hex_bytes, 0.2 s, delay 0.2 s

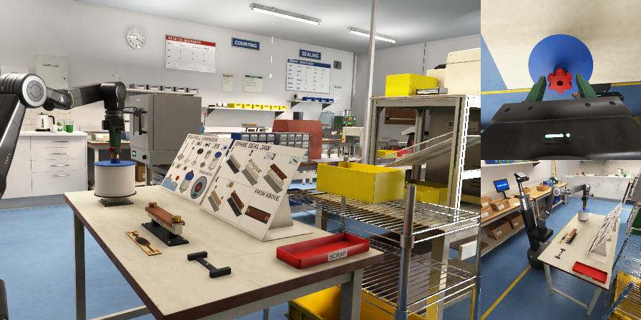R -487 135 1430, 0 100 1, 56 0 -83, 60. Base. Camera 350, 0 11 99, 100 -3 0

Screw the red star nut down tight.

8067FD7FF8167FD2BC74F800800800
